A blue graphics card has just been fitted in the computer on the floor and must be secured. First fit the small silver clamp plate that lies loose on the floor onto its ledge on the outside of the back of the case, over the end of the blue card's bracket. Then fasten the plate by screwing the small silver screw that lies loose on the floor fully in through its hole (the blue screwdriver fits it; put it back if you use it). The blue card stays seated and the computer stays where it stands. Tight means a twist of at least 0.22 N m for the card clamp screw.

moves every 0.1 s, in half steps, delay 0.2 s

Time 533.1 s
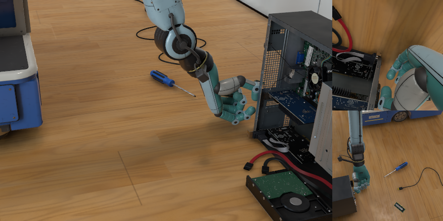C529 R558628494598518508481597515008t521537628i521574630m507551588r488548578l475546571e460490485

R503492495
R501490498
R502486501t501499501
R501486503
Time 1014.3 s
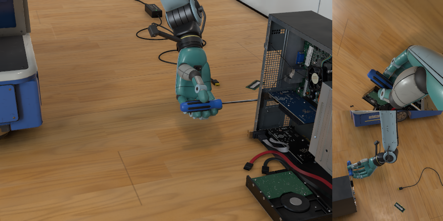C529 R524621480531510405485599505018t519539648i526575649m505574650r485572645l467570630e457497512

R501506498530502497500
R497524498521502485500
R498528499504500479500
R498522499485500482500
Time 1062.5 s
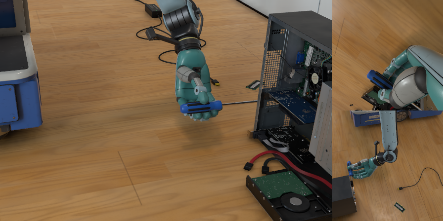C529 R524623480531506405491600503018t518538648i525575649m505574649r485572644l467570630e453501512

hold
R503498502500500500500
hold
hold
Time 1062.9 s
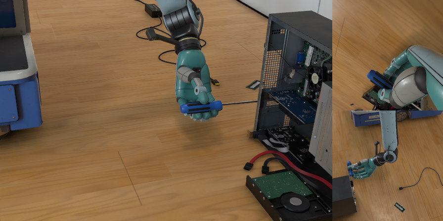C529 R524623480531505405491600502018t518538648i525575650m505574649r485572644l467570630e453502512

R504498493500494500500
R506496487502490501500
R506494487511488505500
R505492491522492506500
R505490496531496510500e533416481
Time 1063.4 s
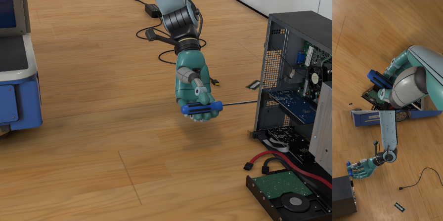C529 R524623479534506406489599503018t518539648i525575650m505574649r485572644l467570630e454500511

R504488500533502511500
R502492513528512508500
R500496526515522502500
R500502526498522496500
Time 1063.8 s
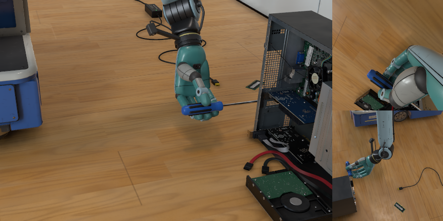C529 R524622479534522409484597518018t518539648i525575650m505574649r485572644l467570630e458488509

R502504520481514493500
R503506511470506491500
R502506504467500489500
R504502490475488491500
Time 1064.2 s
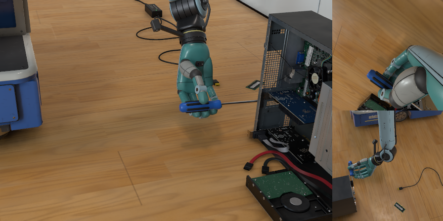C529 R523623482526517405488598514018t518539648i525575650m505574649r485572644l467570630e456495511

R507498476486478496500
R507494476503478502500t501519494i499488496m501493498r500498499
R505492484519486507500
R504490493530494509500
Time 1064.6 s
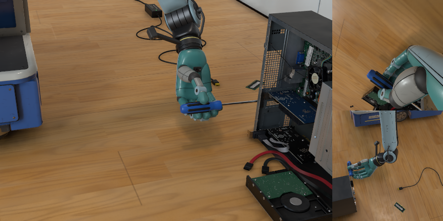C529 R524623479533507406490599504018t518539648i525575650m505574650r485572644l467570630e453500511

R503488499533500511500
R502492513526512507500
R500496526515522502500
R500502526498522496500
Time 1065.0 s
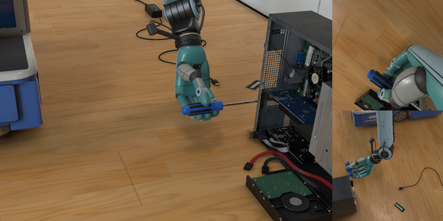C529 R524622479534522409484597518018t519538648i525575649m505574650r485572644l467570630e459488509

R502504520483514494500
R503506511470506491500
R501506506466502491500
R502504497475494491500
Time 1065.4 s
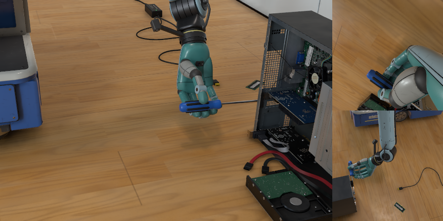C529 R524622482526518405487598515018t519538648i525575649m505574650r485572644l467570630e457495511

R504500490484490495500
R504498490492488498500t500519494i500488496r500499500
hold
hold
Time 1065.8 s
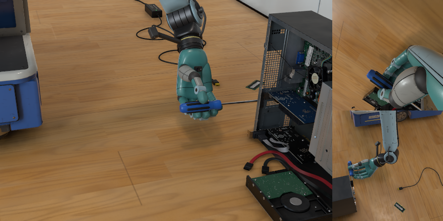C529 R524623481529506405490599503018t519538648i525575649m505574650r485572644l467570630e453503512

hold
hold
R502500492501494498500
R504502486504490498500e499484490
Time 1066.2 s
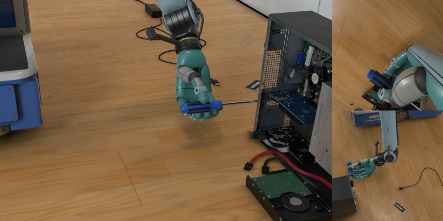C529 R524622481531505405490600502018t519538648i526575649m505574650r485572644l467570630e453502512

R504500486513490501500
R504496490523494505500
R503492495531496510500
R503490499533500511500
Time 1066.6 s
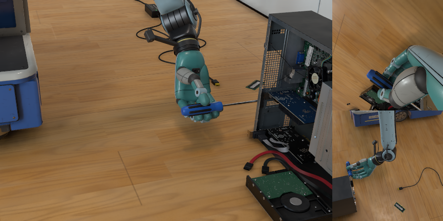C529 R524623479536510407490599507018t519538648i526575649m505574650r485572644l467570630e454498510

R502488513526512511500
R499486525513522510500
R500492526495522504500
R500498519480514497500
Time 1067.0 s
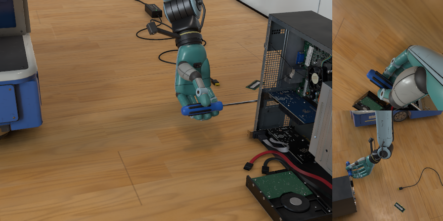C529 R524622480532524408485597521018t519538648i526575649m505574650r485572644l467570630e459488509

R500506512471506494500
R501508506466500491500
R504508490474490489500
R505508477486480489500
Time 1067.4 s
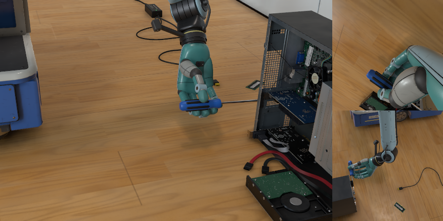C529 R524622482526513404487599510018t519538648i526575649m505574650r485572644l467570630e455498512

R504504474506480494500
R503500483521486501500
R502494492532492508500
R501490498533498511500
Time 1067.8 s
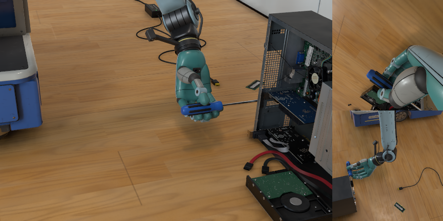C529 R524623479535510407490599507018t519538648i526575649m505574650r485572644l467570630e454498511

R500486512526510511500
R499486525513522510500
R500492526495522504500
R499500521479516499500
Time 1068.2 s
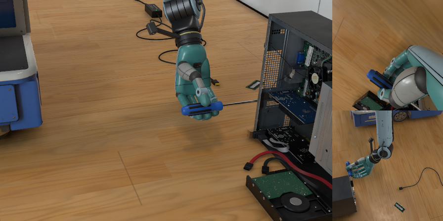C529 R524622480532524408485597520018t519538648i526575649m505574650r485572644l467570630e459487509

R500506512471506494500
R501508506468502492500
R502506497475494491500t498519493m499493497
R502506489484490492500e471540498
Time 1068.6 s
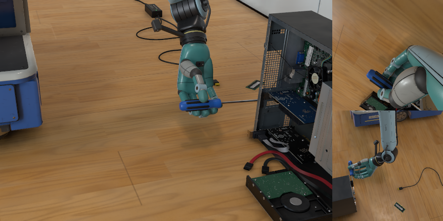C529 R524622482526513404487599510018t519538648i526575649m505574650r485572644l467570630e455498512

R502502489
R501502494498492496500
hold
hold
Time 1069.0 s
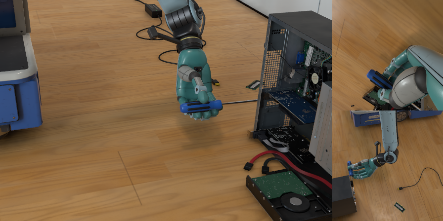C529 R524622481530506405490599503018t519538648i526575649m504573650r485572644l467570630e452503512

hold
hold
R503502495501496498500
R504504490502490497500
R505502489512490500500
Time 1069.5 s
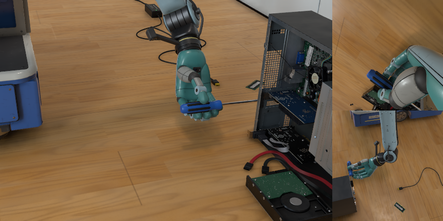C529 R524623480531505405491600503018t519538648i526575649m504573650r485572644l467570630e452502511

R502498492523492505500
R503492495531496510500
R503488499533500511500
R502484513525512513500
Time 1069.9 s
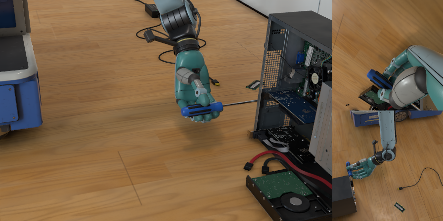C529 R524623479536511407490599508018t519538648i526575649m504573650r485572644l467570630e455495510

R500484523513520513500
R499488525495520509500
R500496519480514502500
R500504512470506496500
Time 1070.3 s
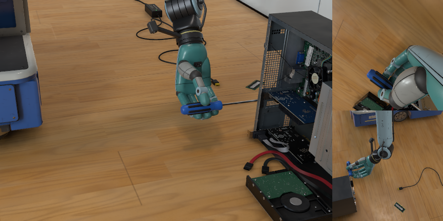C529 R524622481530525408485597521018t519538648i526575649m504573650r485572644l467570630e459489510

R502508504466500491500
R504512490475490487500
R504514479488480485500
R504508479505480491500
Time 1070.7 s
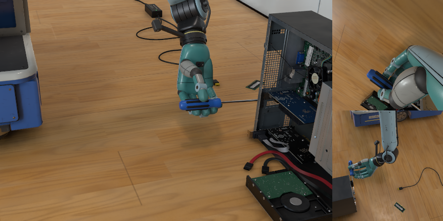C529 R524622482526511404487599507018t519538648i526575649m504573649r485572644l467570630e454501512

R502502485522486499500
R502494492531494507500
R501490498533498511500
R501484510525510513500
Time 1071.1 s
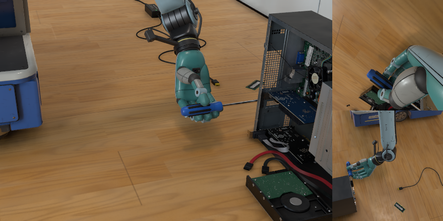C529 R524623479535511407490599509018t519538648i526575649m504573649r485572644l467570630e455495510

R500482523513520513500
R500488526495520509500
R500496519480514502500
R500504512470506496500
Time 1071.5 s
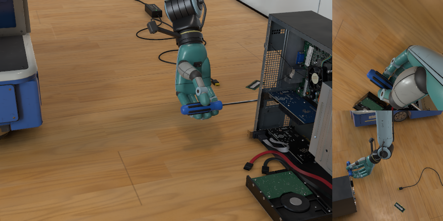C529 R524622481530525408485597521018t519538648i526575649m504573649r485572644l467570630e459488510

R502508504466500491500
R502512492475490487500e456572503
R504514479488480485500
R504508479505480491500
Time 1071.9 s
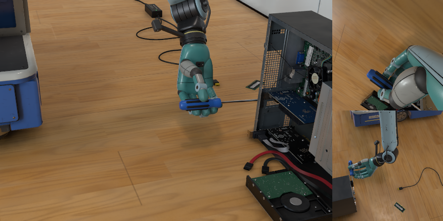C529 R524622482526511404487599508018t519538648i526575649m504573649r485572644l467570630e454501512

R502502485521486501500
R502494492531492507500
R502490497533498511500
R501486510525510513500
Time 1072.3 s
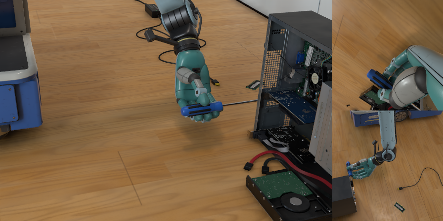C529 R524623479535511407490599509018t519538648i526575649m504573649r485572644l467570630e454495510

R500482523512520515500
R499488525495520509500t497519494i498488496m501492497
R500496519480514502500
R500504512470506496500
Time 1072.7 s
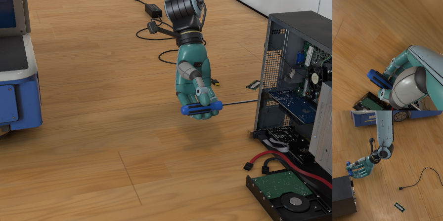C529 R524622481530524408485597521018t519538648i526575649m504573649r485572644l467570630e459489510

R501508506466502491500
R501508498474494489500
R502508492485490491500
R502504492
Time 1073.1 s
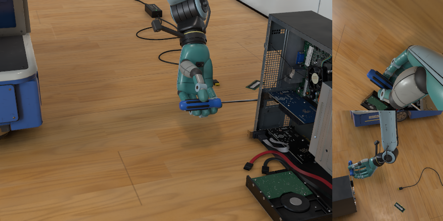C529 R524622482526511404487599507018t519538648i525575649m504573649r485572644l467570630e453502512

R501504494498492496500
hold
hold
R502498501
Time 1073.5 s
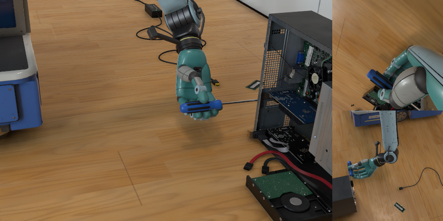C529 R524622481531505405490599502018t519538648i525575649m504573649r485572644l467570630e452503512

hold
R502500501
R502506501503500495500
R503512499505498491500
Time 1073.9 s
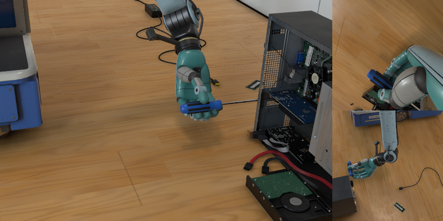C529 R524622481531505405491600502018t518538648i525575649m504573649r485572644l467570630e452503512

R503508499516498493500
R503502499523498500500
R503494499532498506500
R503488499533498511500
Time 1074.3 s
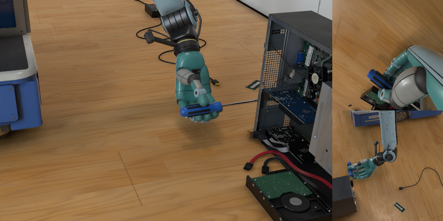C529 R524624480532509406494599508018t518538648i525575649m504573649r485572644l467570630e453500511

R503476502523502519500
R504468505509504524500
R503472507491506518500
R503486507479504508500
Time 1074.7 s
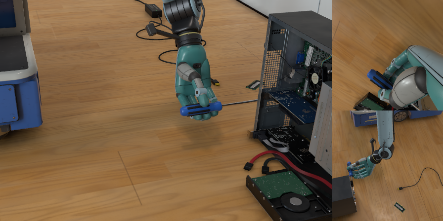C529 R524622481531524408486597521018t519538648i525575649m504573650r485572644l467570630e458488509

R501498506469502497500
R502508504466500491500e467586519
R502518501477498481500e468570513
R501528498491494476500
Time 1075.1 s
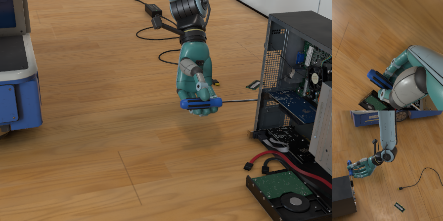C529 R524620481529513405484598508018t518538648i525575649m504573649r485572644l467570630e456496512

R502522497510494480500
R502512497523494493500
R504500498531496503500
R504492498534498509500
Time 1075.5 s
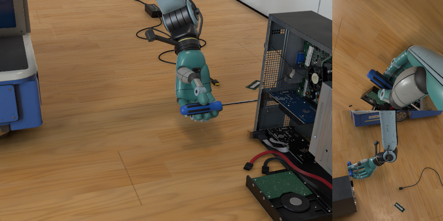C529 R524624480532509406493599508018t518538648i525575649m504573649r485572644l467570630e455498512

R504484493525496513500
R505478489511492516500
R505482491494492510500
R503492495480496502500
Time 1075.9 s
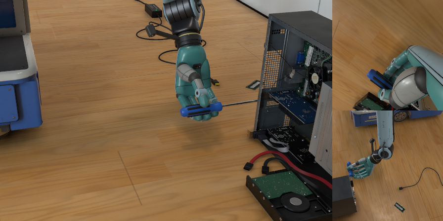C529 R524623480534524409487597521018t518538648i525575649m504573649r485572644l467570630e460486509

R503502499469498493500
R502506504467500489500
R501506510473504490500
R498504518484510492500
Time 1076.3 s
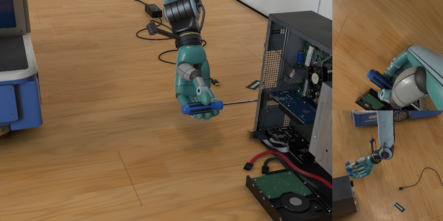C529 R524622479535513407487599509018t518538648i525575649m504573649r485572644l467570630e457493511

R499502516
hold
hold
hold
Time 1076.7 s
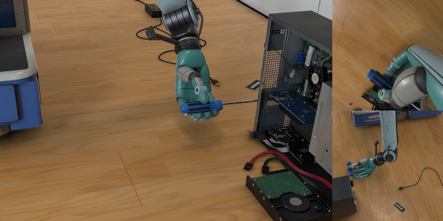C529 R524622481532505405490600502018t518538648i525575649m504573649r485572644l467570630e454501512

hold
R503494495501496503500
R504490490501492506500
R505488489511492509500
R504488493521494511500
